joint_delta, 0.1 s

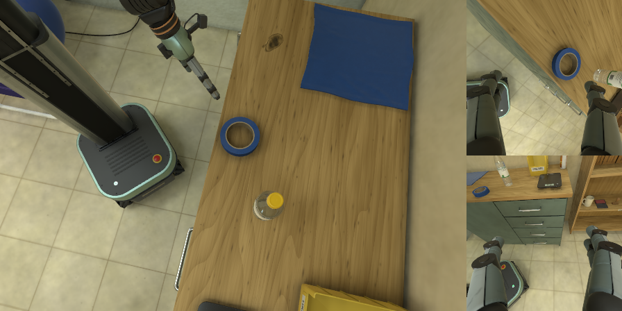R joints -11 42 87 103 -53 10, 478 -324 1033, 52 68 -52, 77 -63 -6, 126, tips 0 -75 146, 12 74 147, -12 74 147. L joints -43 45 128 9 -63 -145, 308 387 1000, 39 19 -90, 92 -4 39, 126, tips 0 75 145, 12 -74 147, -12 -74 147. Torso joints 940. Camera 663 251 1608, -23 15 -96, 54 84 0

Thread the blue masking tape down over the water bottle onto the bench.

L533477456522541641500
